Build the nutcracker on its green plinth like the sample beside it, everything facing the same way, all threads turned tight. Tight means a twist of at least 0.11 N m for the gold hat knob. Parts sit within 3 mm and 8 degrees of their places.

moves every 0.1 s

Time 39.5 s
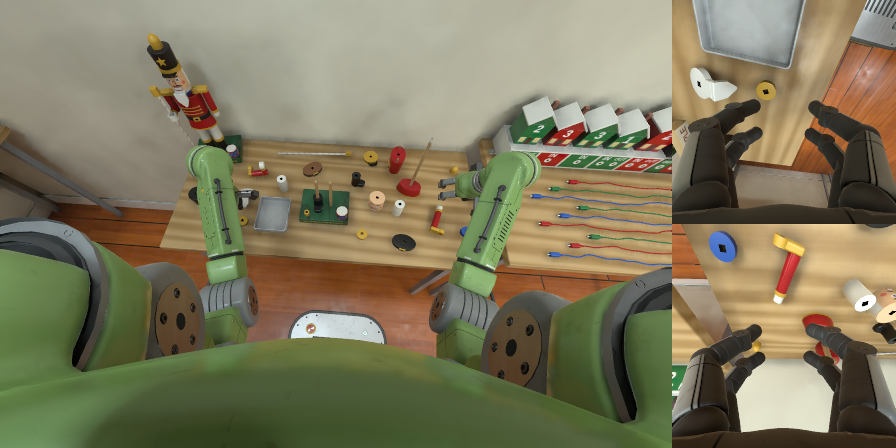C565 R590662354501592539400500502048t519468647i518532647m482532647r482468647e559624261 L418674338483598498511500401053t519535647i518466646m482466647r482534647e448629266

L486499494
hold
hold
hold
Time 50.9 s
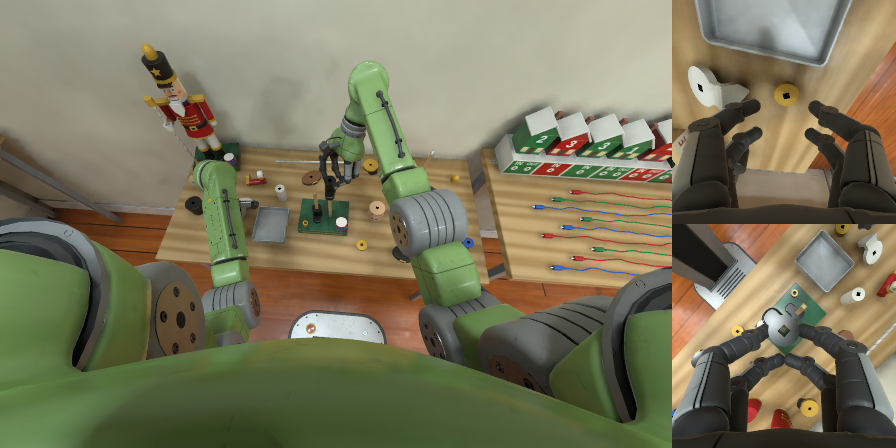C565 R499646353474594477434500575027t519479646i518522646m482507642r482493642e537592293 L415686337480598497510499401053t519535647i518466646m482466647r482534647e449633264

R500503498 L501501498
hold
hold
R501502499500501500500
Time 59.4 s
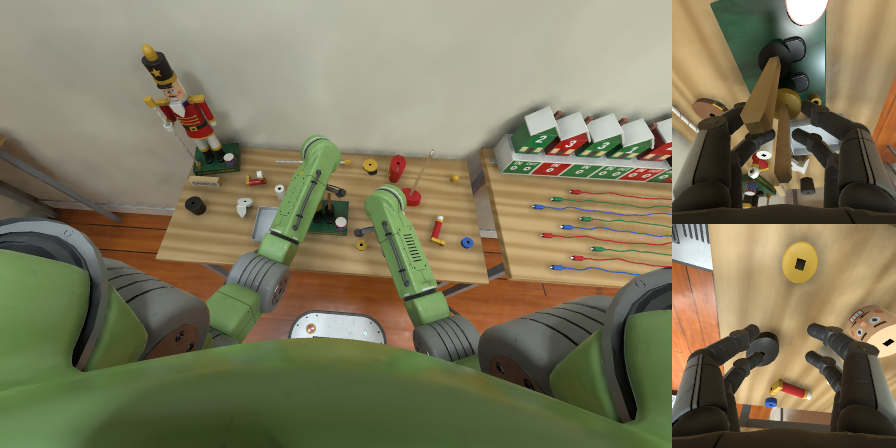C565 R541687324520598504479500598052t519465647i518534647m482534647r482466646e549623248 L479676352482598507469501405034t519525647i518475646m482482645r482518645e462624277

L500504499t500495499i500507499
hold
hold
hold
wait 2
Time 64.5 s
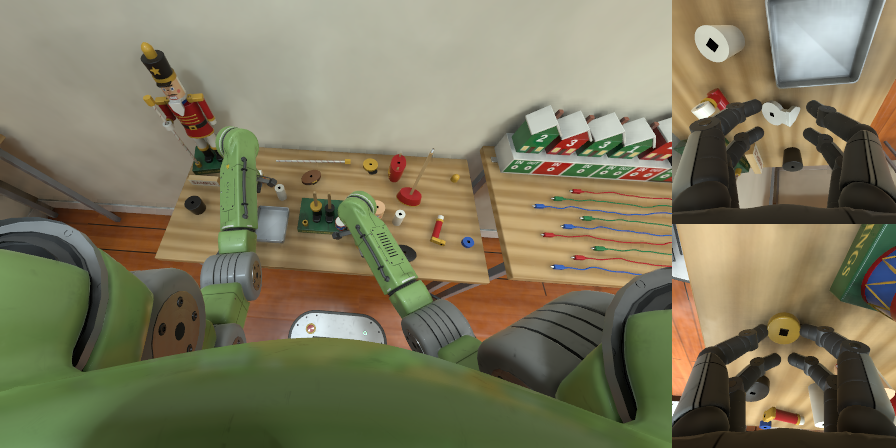C565 R525696326520598504479500598032t519476646i518525646m482512643r482488643e546624254 L429676357480598503482500402049t519532647i518468646m482468647r482532647e449624279

R498472504t500508498i500488497m500502501r500498501
R495461508t500505499i500492498m500506502r500494502
R491453514m500507502r500493502
R488449520t500506498i500491498m500503501r500497501
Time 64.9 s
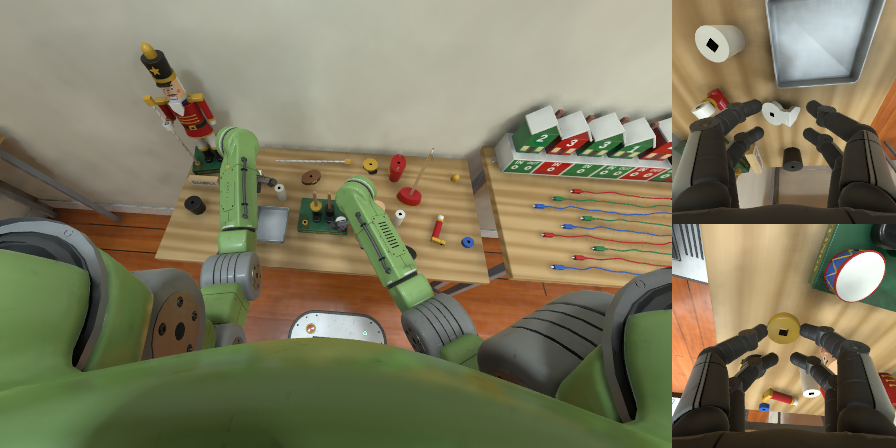C565 R523681329520598505479499598033t519475647i518525646m482516644r482484644e544619257 L429676357480598503482500402049t519532647i518468646m482468647r482532647e449624279

R484449524t500508498i500490498m500499500r500501500
R479451526499501500500t500505499i500494499m500502501r500498501
R474454526
R468457526i500493498
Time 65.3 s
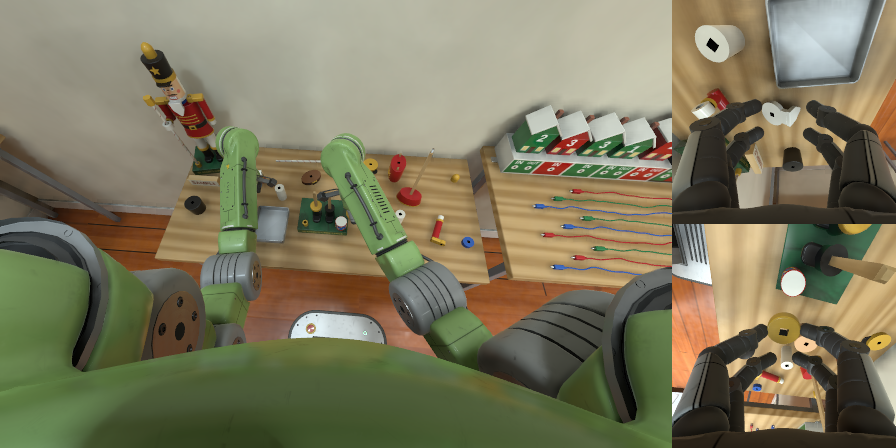C565 R515661340520598504480500598033t519475647i518525647m482518645r482482645e537608269 L429676357480598503482500402049t519532647i518468646m482468647r482532647e449624279

R466464525m500501500r500499500
R465472523
R472485518
R483501511i500492498m500499499r500501499
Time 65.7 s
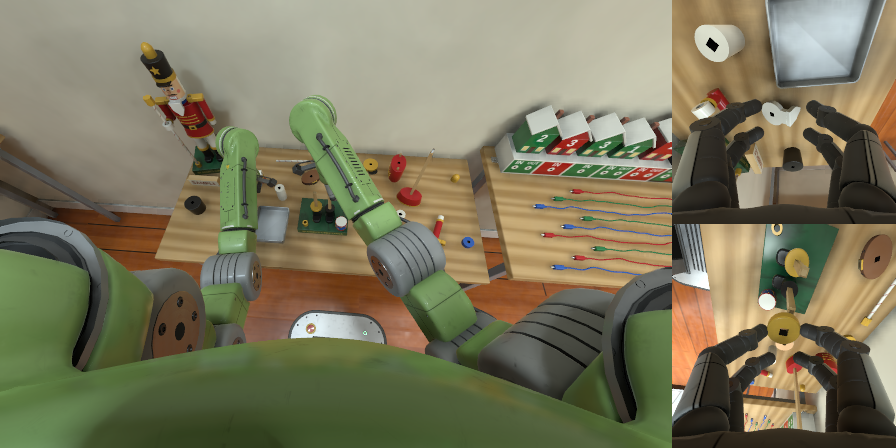C565 R501649350521598503480501598033t519475647i518525647m482519645r482481645e528598282 L429676357480598503482500402049t519532647i518468646m482468647r482532647e450624278

R493509504t500507498i500491498m500498499r500502499
Rt500506498i500492498m500499500r500501500
Rt500505498i500493498m500501500r500499500
hold
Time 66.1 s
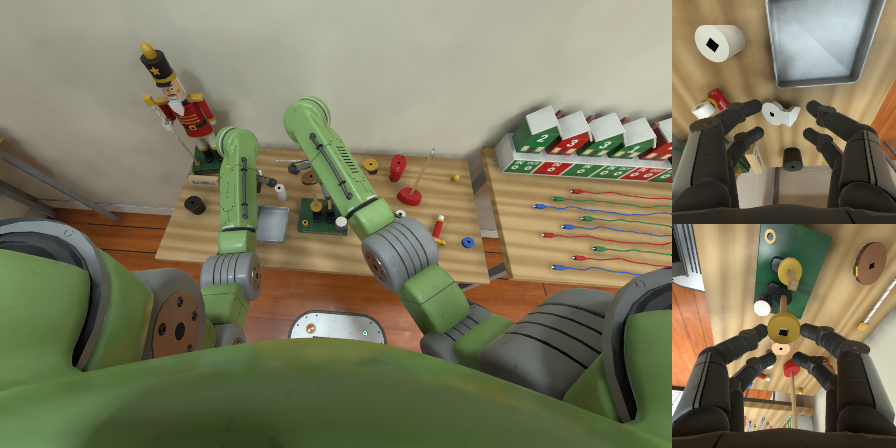C565 R499652351520598503480501598033t519476647i518525647m482517645r482483645e526599283 L429676357480598503482500402049t519532647i518468646m482468647r482532647e450624278

hold
R501501499501501500500
R501502498501502500500
R501502498
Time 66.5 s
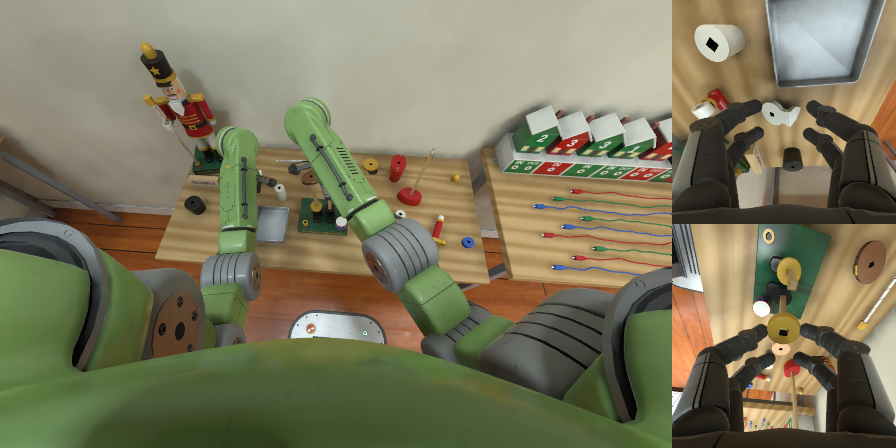C565 R499652351520598504481500598033t519475646i518525646m482519645r482481645e526599283 L429676357480598503482500402049t519532647i518468646m482468647r482532647e450624278

R501503498
R501503499
R501504499
R501504499
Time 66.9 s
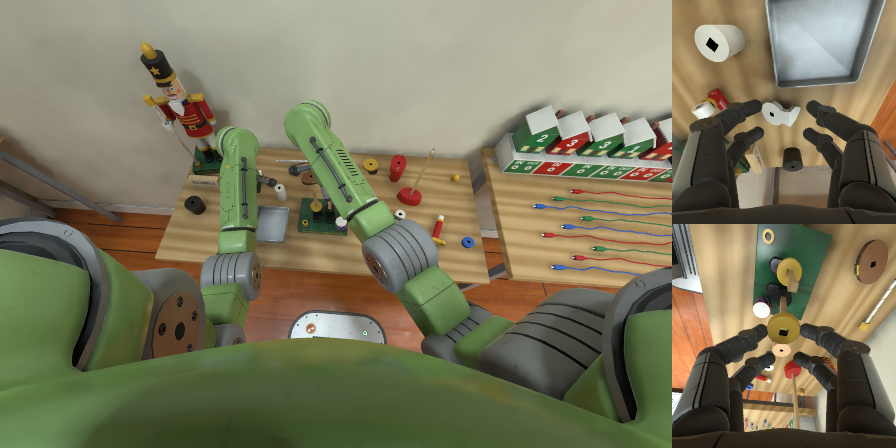C565 R499654351520598504482500598033t519475646i518525646m482519645r482481645e526600283 L429676357480598503482500402049t519532647i518468646m482468647r482532647e450624279

R501506499
R501507499
R501510499
R501515499
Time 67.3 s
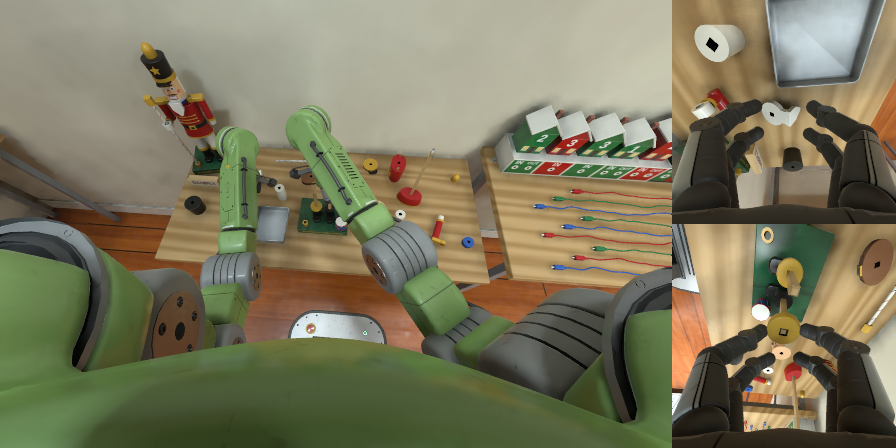C565 R499657351521598504482500598033t519475646i518525646m482519645r482481645e527602283 L429676357480598503482500402049t519532647i518468646m482468647r482532647e450624279

R500520499
R501526499
R501530499
R501528499
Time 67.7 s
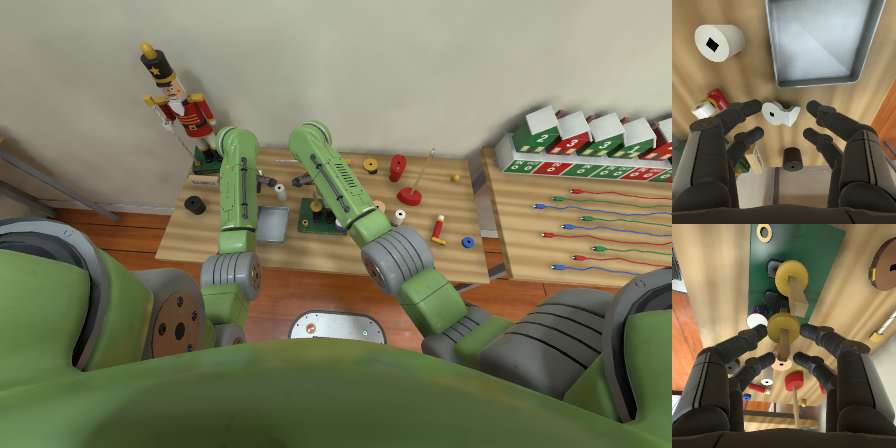C565 R499668351521598504482500598033t519475646i518525646m482519645r482481645e527606282 L429676357480598503482500402049t519532647i518468646m482468647r482532647e450624279

R500521499
R500513499
R501508499
R501505499
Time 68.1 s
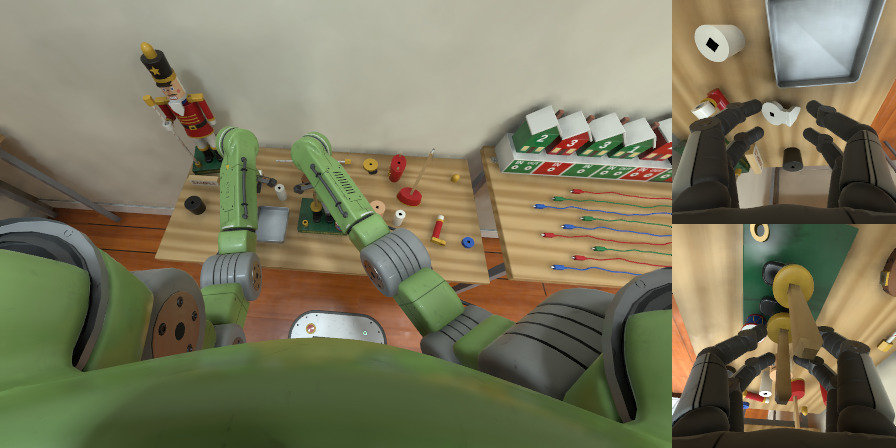C565 R499674351521598504482500598033t519475646i518525646m482519645r482481645e526609283 L429676357480598503482500402049t519532647i518468646m482468647r482532647e450624278

R501504499i500494499
R501502499
hold
hold
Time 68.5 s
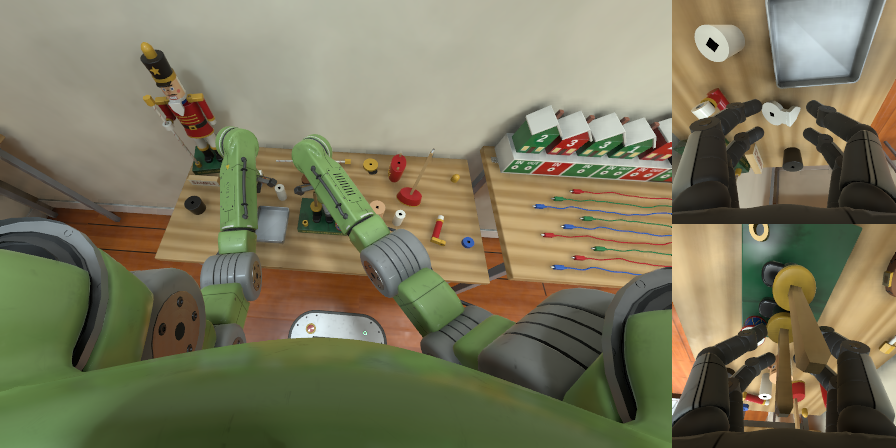C565 R499676351520598504482500598034t519475646i518525647m482519645r482481645e527610282 L429676357480598503482500402049t519532647i518468646m482468647r482532647e450624278

hold
Rt500503499i500496499
R501498499t500499500i500499500
Ri500501500m500501500r500499500
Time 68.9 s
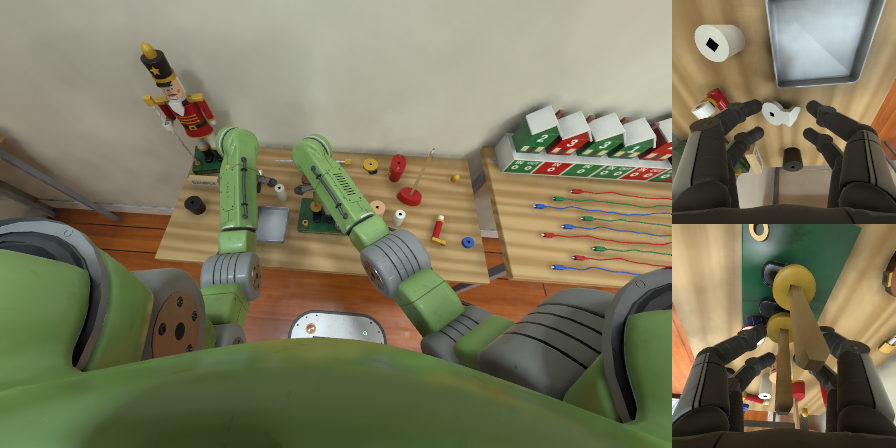C565 R499675351520598504482500598035t519474646i518526647m482519645r482481645e527610282 L429676357480598503482500402049t519532647i518468646m482468647r482532647e450624278

Rt500498500i500502500m500502500r500498500
Rt500498500i500503500m500503500r500497500
Rt500497500i500503500m500504500r500496500
Rt500496500i500504500m500508501r500492501
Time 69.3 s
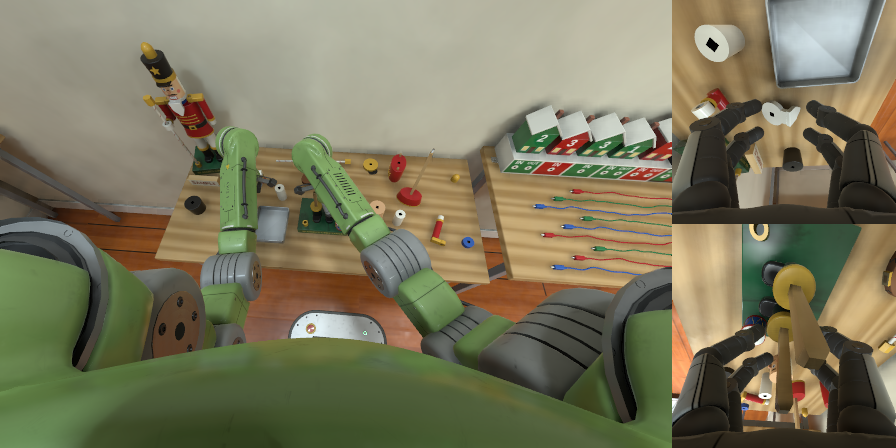C565 R499675351520598504482500598041t519471646i518529647m482522645r482478645e527609282 L429676357480598503482500402049t519532647i518468646m482468647r482532647e450624278

R500498499m500508501r500492501 L502499500
R500489498m500507501r500493501 L508496505
R503479498500501500500t500498500i500502500m500506501r500495501 L517493511
R519478496501506502500r500496501 L527490519
